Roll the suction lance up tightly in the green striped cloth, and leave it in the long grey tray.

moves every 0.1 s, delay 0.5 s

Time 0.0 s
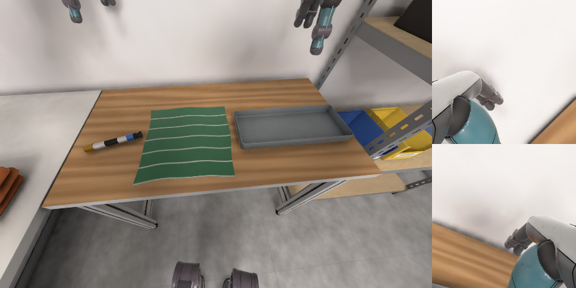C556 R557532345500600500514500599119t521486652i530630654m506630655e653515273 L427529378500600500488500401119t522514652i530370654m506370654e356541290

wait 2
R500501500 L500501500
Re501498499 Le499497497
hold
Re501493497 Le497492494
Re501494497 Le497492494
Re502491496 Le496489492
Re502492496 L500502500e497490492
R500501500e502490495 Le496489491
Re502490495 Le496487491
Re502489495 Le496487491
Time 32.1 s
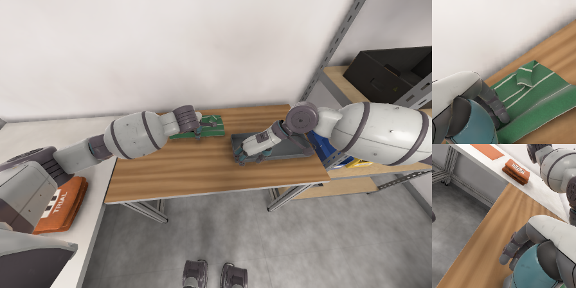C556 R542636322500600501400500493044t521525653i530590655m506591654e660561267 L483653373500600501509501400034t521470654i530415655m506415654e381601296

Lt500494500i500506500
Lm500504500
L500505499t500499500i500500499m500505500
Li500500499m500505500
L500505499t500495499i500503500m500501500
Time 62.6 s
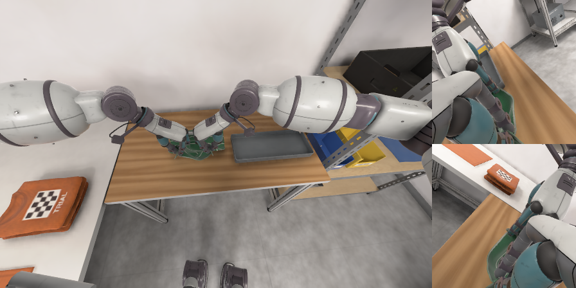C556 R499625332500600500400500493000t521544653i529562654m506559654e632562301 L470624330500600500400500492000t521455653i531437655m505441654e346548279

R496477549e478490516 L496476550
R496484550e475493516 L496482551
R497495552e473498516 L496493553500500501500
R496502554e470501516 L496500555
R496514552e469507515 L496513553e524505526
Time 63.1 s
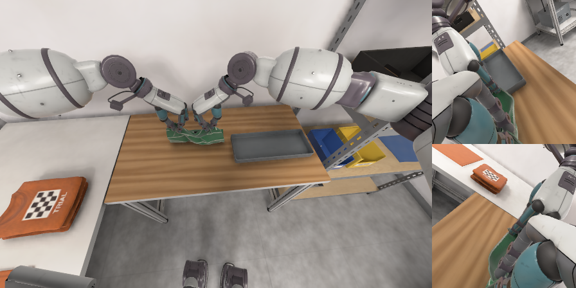C556 R498612351500600499400500493000t521544653i529562654m506559654e625556307 L468611350500600500400500492000t521455653i531437655m505441654e351546287

R496523548e468511513 L496522549e522508524
R497534538e472516509 L496534538e519513519
R498543529e476521505 L498545527e516518513
R499550518e482524501 L499553515e512521508
R499552511e486525499 L499554508e509521504
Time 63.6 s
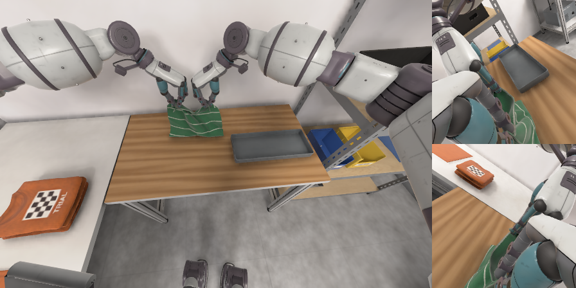C556 R496606377500600499400500492000t521544653i529562654m506559654e612554316 L466604376500600500400500493000t521455653i531437655m505441654e360545301

R500552504e491525497 L499553502e506521501
R500546500e493523496 L500547500e505519500
R500533500 L500535499e504514500
R500522499 L499523500
R500511499 L500511500
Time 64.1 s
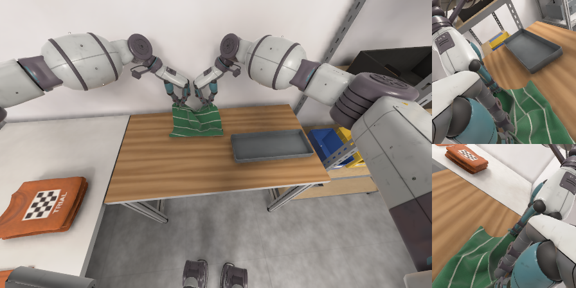C556 R495623395500600499400499492000t521544653i529562654m506559654e597562320 L465622394500600499400500492000t521455653i531437655m505441654e370553310

L500504499
R500500500
hold
L500500500
R501500500 L499500500
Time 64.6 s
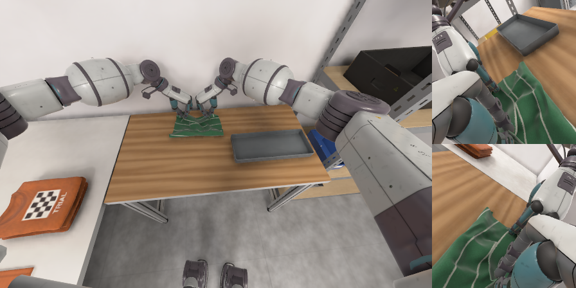C556 R495643396500600499400500493000t521544653i529562654m506559654e593572319 L465642395499600500400499492000t521455653i531437655m505441654e373561311

R503500500 L497500500
R504500500 L496500500
R505500500 L495500500
R504500501t502511496i500493497m500500499 L496500499t502487496i499508497m501500499
R504500501t501499499i501507500m500512501 L496500499t501500498i499494500m500487501
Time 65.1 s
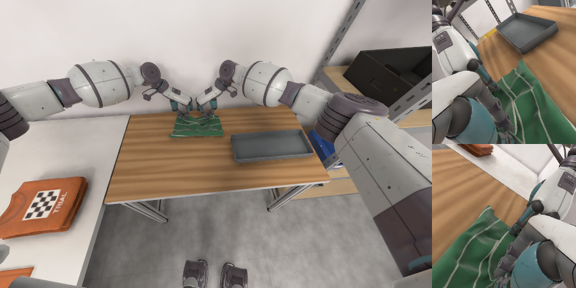C556 R495644396500600500400500493000t521544653i529562654m506559654e593573319 L465643395499600500400500492000t521455653i531437655m505441654e373561311

R503500500t501486500i500519501m500524501 L497500500t500514499i499478500m500479501
R504500500t501481501i500523501m500529502 L497500500t500520500i499474500m500476501
R504500500t500483501i500519500m500519500 L497500500t500519501i500478500m501484500
R504500501i500512500m500510500 L496500500t500509501i500490500m500488500
R503500500t500497500 L496500500m500493500
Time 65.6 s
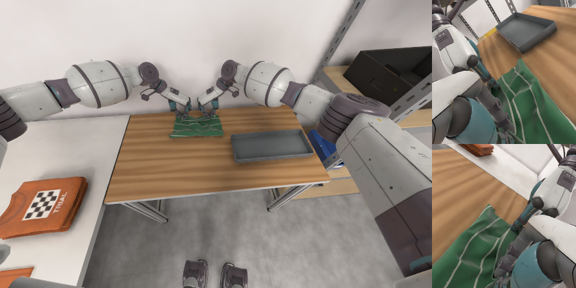C556 R497644397500600500400500493000t521545653i529563654m506560653e594573318 L463643395499600500400500492000t521455653i531437655m506440654e372561310

R503500500i500503500 L496500499
R503495500 L497496499
R502487500 L499489500
R498481497500507500500t500499500i500501500m500501500e512487499 L498482494
R494480492500517500500e523483496 L493478482
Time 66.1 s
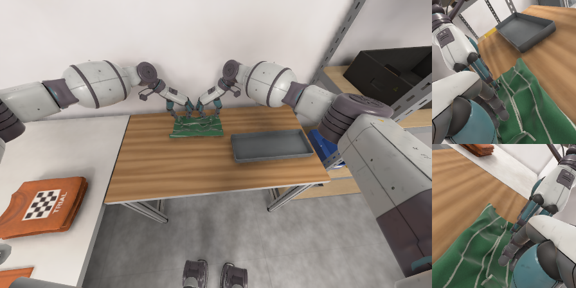C556 R498644397500600500400500493042t521526653i530588655m506590654e595573318 L461643395499600500400500492042t521474653i530410655m506412654e371561309

R491484487501525501500 L487481469e475486477
R490492484501529501500 L484490461e472488472
R489499483501530501500 L483498458e473491469
R489503484500529501500e517496493 L483502459e475494468
R489503485500528502500e512516490 L484501460499500499500e476493468
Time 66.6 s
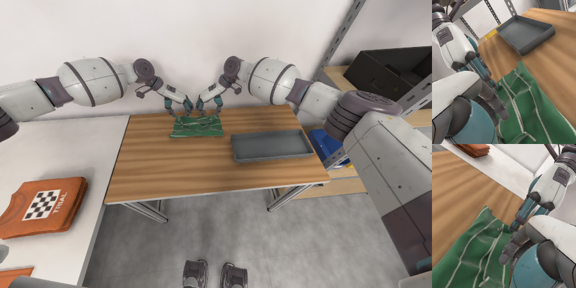C556 R499639396500600500400500499045t521525653i530590655m506591655e598571317 L459639393499600500400499492044t521474654i530410655m506410654e370560307

R489506484500530501500e506540485 L483502457e476493466
R488504483501533501500e499548484 L482500454e476491463
R488502483502535500500e492541488 L480500452e477490460
R488503483502535500500e487532494 L480501451e478489459
R486502483502534500500e480526498 L480500452
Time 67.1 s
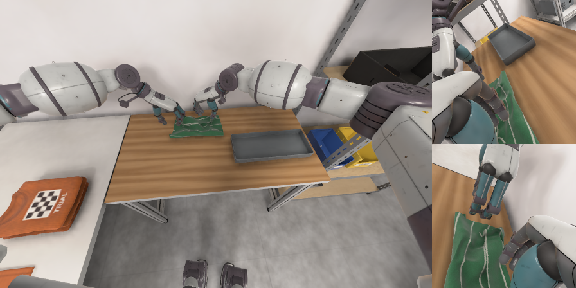C556 R494636389500600500412500547046t521525653i530591655m506591655e610563315 L452635374499600501400499492044t521474654i530410655m506410654e357554294

R487505483501534500500e474525501 L480501452
R488508484501533499500e470524502 L481501452
R490515486501530499500e468524501 L481502451
R492521490500520499500e475521499 L482501454
R496526495500509498500e485515496 L483500458
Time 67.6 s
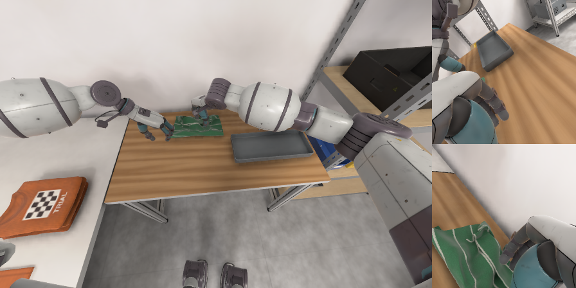C556 R488638381498600502452498588046t521525653i530591655m506591655e609581309 L442635350500600501400500492044t521474654i530410655m506410654e344550275

R500527498500503498500e493512496 L487501467
R500522500e496509496 L491500478
R500514500 L495501488
R500505501
hold
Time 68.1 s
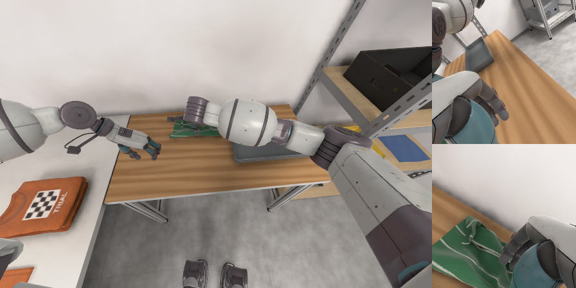C556 R483644374499600503497497600046t521525653i530591655m506591655e596593308 L433635326500600501400500492044t521474654i530410655m506410654e336542253

hold
hold
hold
R500501500
R500503500
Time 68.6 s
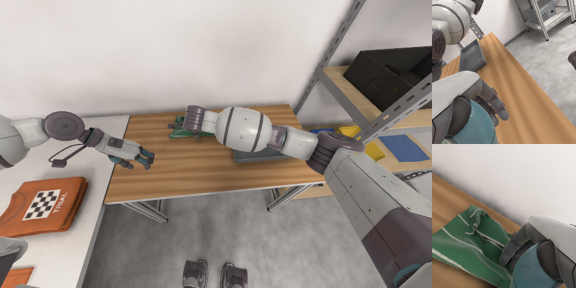C556 R483652374500600503498497600046t521525653i530591655m506591655e594597307 L429636318500600501400500492044t521474654i530410655m506410654e334538242

R500506500
R500507500
R500507500
hold
Rt500502501i500496500m500497500
Rt501504501i500494500m500495500
Ri500494500m500495500
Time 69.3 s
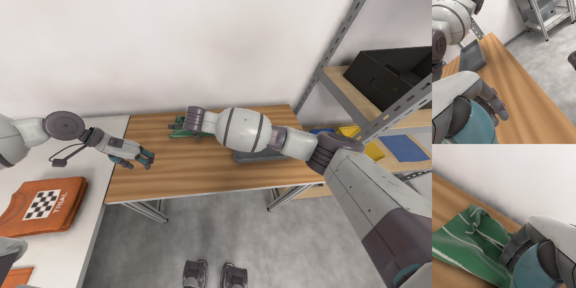C556 R483653374500600503498497600046t521525653i530591655m506591655e594598307 L429636318500600500400500492044t521474654i530410655m506410654e334539243

R501506500t501505500i500494500m500495500
Rt501506500i500494500m500495500
Rt501506500i500494500m500495500
Rt501507500i500494500m500495500
R501506501t501508500i500494500m500495500 L500500501
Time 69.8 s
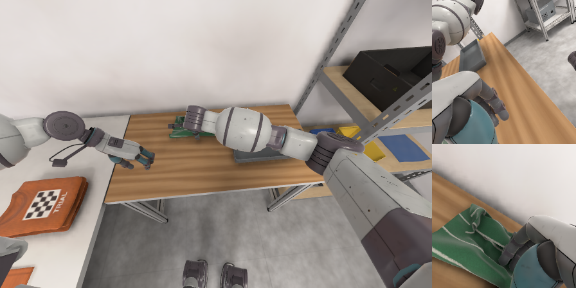C556 R483653374500600502498498600042t521525653i530588655m506589655e594598307 L429636318500600500400500492044t521474654i530410655m506410654e334539243

Rt501509499i500493500m500495500
Rt501510499i500493500m500495500
R501506502t501511499i500493499m500495500
Ri500492499m500495500
Rt500508499i500493499m500495500
